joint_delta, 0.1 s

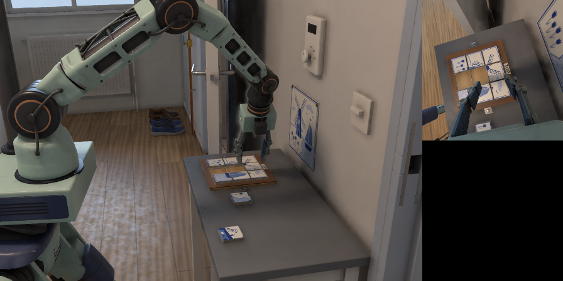R joints -2 51 28 88 -3 40 -74, 541 293 70, -4 34 -94, 99 11 0, 64. Torso joints 363. Base. Camera 348 -938 631, 5 92 -38, 100 -6 -2

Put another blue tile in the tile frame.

R554462510564504489473500 B500500500
